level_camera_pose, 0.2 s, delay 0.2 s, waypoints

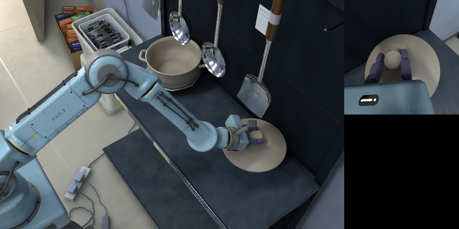R 247 980 660, 91 38 18, 20 -1 -98, 38. Camera 1114, -1 79 61, 100 1 0
R562745415591538518520499402038

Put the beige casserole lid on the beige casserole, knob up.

R549732433591538519521500402022
